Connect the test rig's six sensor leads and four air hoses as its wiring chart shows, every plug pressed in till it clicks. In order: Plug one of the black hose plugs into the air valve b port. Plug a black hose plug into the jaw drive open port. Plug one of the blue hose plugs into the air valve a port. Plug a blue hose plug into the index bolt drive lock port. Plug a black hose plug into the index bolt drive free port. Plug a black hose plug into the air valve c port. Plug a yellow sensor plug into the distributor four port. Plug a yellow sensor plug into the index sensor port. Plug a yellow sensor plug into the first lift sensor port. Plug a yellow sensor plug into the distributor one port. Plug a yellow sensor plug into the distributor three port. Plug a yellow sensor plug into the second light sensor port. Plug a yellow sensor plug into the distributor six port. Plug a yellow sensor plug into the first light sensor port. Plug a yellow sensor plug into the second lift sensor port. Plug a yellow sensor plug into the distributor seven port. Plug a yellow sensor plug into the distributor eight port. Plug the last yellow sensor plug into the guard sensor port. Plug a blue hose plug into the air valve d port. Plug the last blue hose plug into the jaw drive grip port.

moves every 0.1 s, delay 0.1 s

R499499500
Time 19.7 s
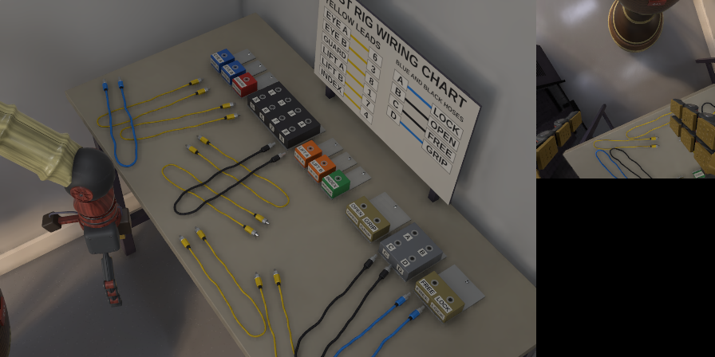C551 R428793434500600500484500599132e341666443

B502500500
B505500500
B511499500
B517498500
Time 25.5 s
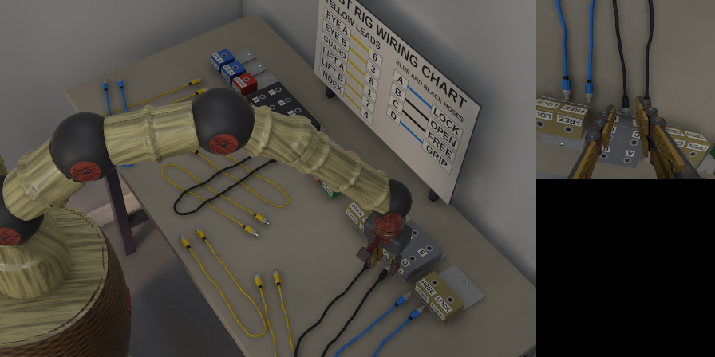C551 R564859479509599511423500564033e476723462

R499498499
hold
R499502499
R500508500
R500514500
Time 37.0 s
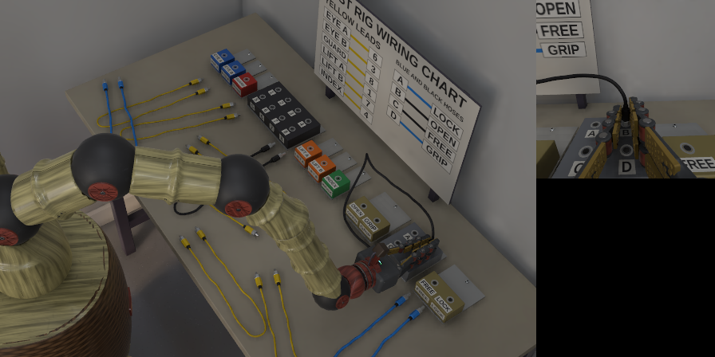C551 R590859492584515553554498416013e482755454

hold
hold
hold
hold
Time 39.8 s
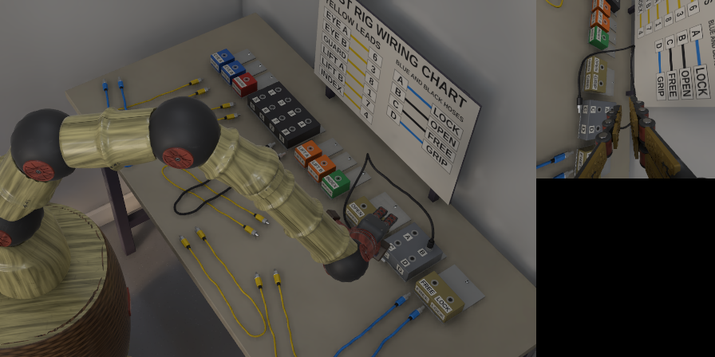C551 R560827487537559572544421542013e464709443

R491502511485477489500
R492501511486477488500
R492502511486477489500
R492502510487477489500
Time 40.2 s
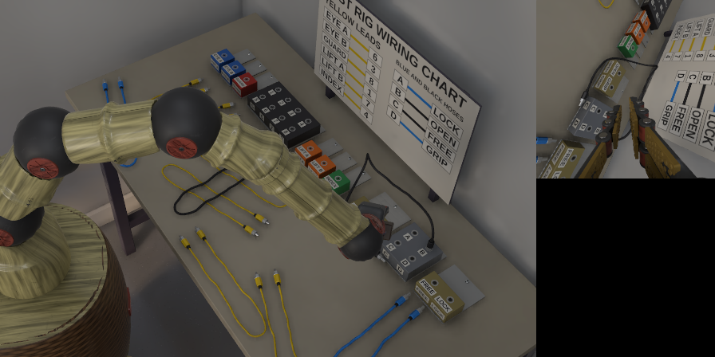C551 R557829492524569568512428569013e464708447

R492501510487476489500
R492502510488476489500
R493502510488476488500
R493503510488476488500
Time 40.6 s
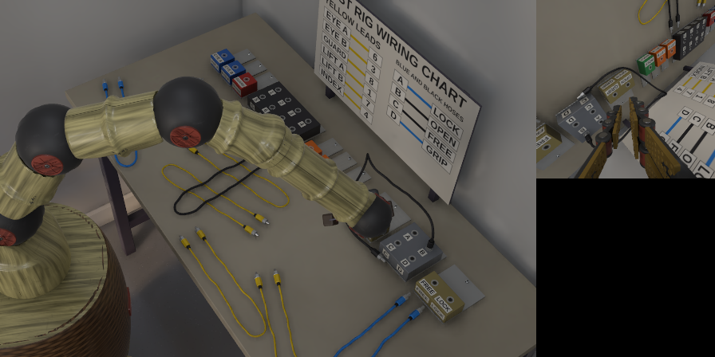C551 R554830496513578561475443579013e464707452

R493503510489476489500
R493502510489476489500
R493503510490476489500
R493504510490475489500
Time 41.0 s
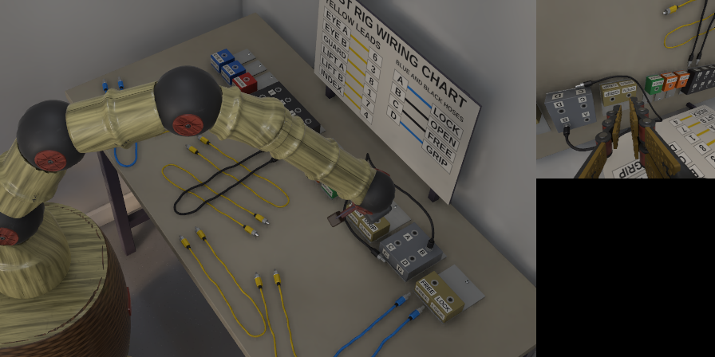C551 R552833501507586550440464571013e464707458

R494506509490475489500
R495508508490475489500
R495509508490475489500
R496511507490475490500
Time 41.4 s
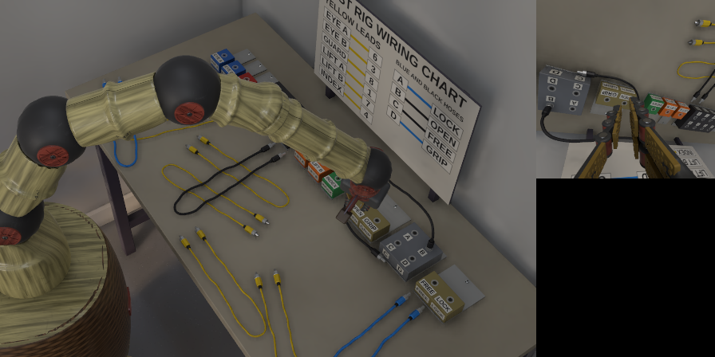C551 R550836505505592539413485547013e463707464

R497512505491475490500
R497514504491475489500
R498516503491475489500
R499516502491475489500
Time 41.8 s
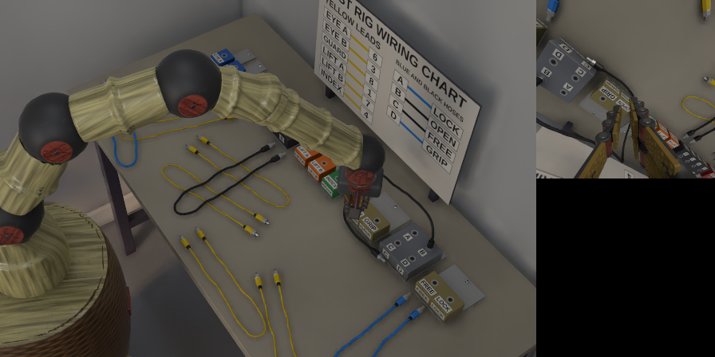C551 R549842508507596528401503512013e463709470

R499518501491475490500
R500520501491476490500
R500521501491477490500
R500520501492480491500
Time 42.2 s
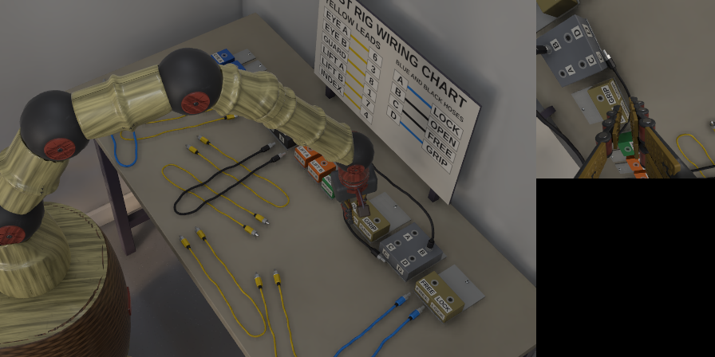C551 R549850509512598518405517474013e464713474

R499517500494484493500
R499514500496489495500
R499510499497493497500
R499505499
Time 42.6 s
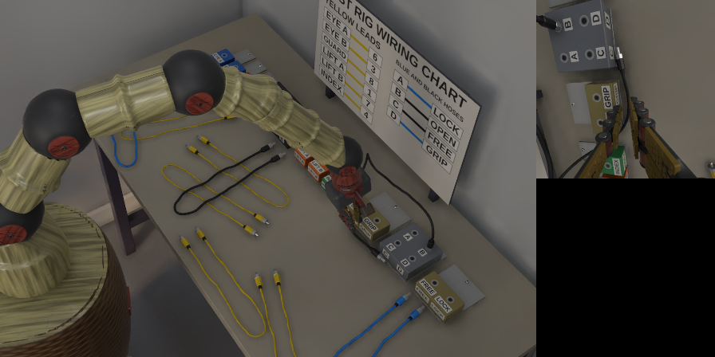C551 R549859510518598513416522450013e464717478

hold
hold
hold
R500503499500499500500
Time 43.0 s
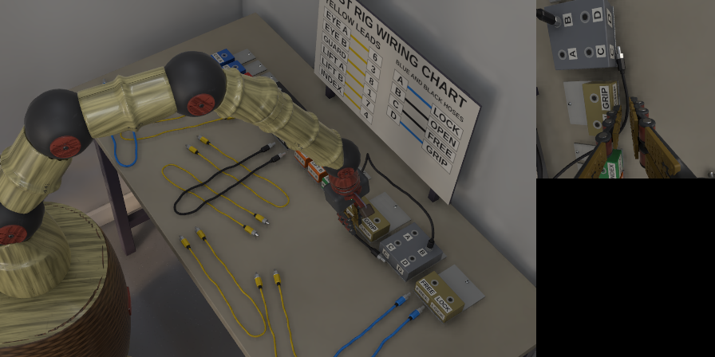C551 R549860510519597512418522447013e465718478

R501509499
R501513499
R500514499501500500500
R500512499
